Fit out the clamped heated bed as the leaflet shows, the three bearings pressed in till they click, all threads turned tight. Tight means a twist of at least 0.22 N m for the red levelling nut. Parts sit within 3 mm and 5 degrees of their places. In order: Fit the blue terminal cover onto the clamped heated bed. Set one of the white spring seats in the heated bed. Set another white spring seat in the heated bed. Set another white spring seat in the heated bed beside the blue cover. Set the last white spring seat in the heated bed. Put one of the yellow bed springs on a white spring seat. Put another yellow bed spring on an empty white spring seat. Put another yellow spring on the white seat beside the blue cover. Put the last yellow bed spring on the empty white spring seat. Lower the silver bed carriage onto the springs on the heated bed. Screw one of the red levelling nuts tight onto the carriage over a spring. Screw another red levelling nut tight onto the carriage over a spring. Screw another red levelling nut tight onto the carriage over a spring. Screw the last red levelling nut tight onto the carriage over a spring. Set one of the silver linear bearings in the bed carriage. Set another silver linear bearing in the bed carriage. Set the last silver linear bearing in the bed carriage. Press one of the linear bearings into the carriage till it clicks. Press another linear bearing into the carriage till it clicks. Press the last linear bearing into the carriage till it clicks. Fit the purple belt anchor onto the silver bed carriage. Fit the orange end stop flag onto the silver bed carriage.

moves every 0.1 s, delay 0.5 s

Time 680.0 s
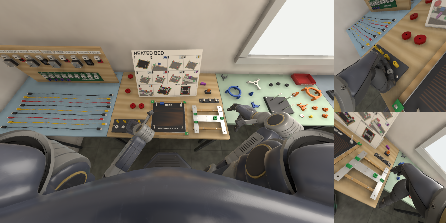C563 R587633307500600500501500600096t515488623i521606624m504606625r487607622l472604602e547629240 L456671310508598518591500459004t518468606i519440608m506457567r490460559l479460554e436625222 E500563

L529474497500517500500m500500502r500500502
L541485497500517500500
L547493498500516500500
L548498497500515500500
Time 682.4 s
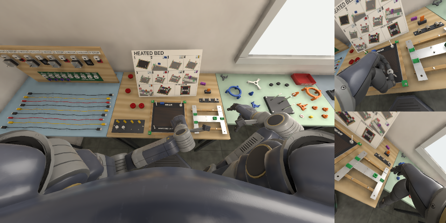C563 R587633306500600500501500600096t515488623i521606624m504606625r487607622l472604602e547629239 L524654305520598505523500403005t517468606i518440608m506456567r490459560l478459554e449630253 E500563

L499503499
L499505499
L499505499
L500503499
hold
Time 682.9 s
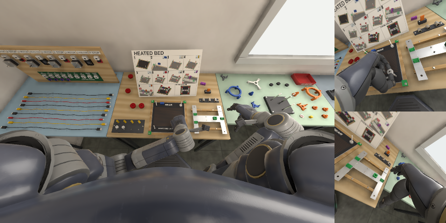C563 R587633306500600500501500600096t515488623i521606624m504606625r487607622l472604602e547629239 L524655305520598504523499403005t517468606i518440608m506456567r490459560l478459554e449630252 E500563

hold
hold
hold
L499510499
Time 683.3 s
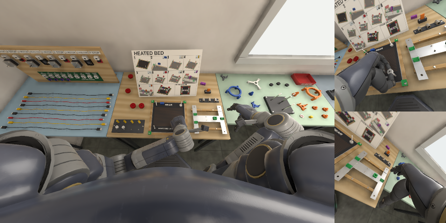C563 R587633306500600500501500600096t515488623i521606624m504606625r487607622l472604602e547629239 L524657305520598504523499403005t517468606i518440608m506456567r490459560l478459554e448630252 E500563

L499521499
L499525499
L499522499
L499516499
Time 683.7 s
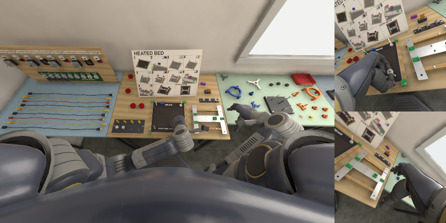C563 R587633306500600500501500600096t515488623i521606624m504606625r487607622l472604602e547629239 L524657305520598504523499403005t517468606i518440608m506456567r490459560l478459554e448630252 E500563

L499509499i500502499
L500504499i500501500
Lt500501500i500499500
Lt500503500i500498500
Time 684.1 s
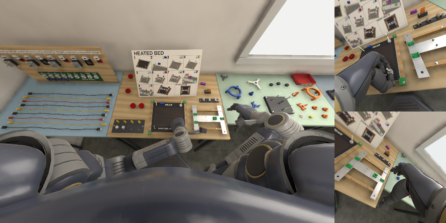C563 R587633306500600500501500600096t515488623i521606624m504606625r487607622l472604602e547629239 L524666305520598504523499403005t517468606i518440608m506456567r490459560l478459554e447630250 E500563

Lt500504502i500496500
Lt500505500i500496500
Li499494500m500500503r500500502l500501502
Lm500501505r500501503l500501504
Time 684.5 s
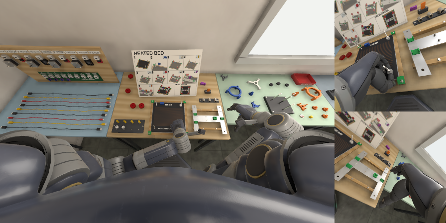C563 R587633306500600500501500600096t515488623i521606624m504606625r487607622l472604602e547629239 L524670306520598504523499403005t517468606i518440608m506456567r490459560l478459554e446630249 E500563

Li499498499m500501505r500502503
Lr500501503l501501503
Lm500500502l501500501
Ll501500501
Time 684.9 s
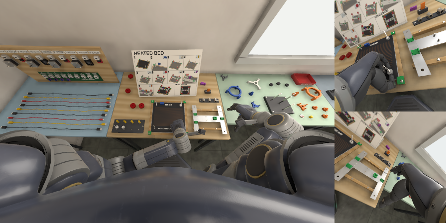C563 R587633306500600500501500600096t515488623i521606624m504606625r487607622l472604602e547629239 L524670305520598504523499403012t517473607i518435608m506456568r490459561l478459554e446630249 E500563

Lr500500501
hold
hold
L499487499
L498473499
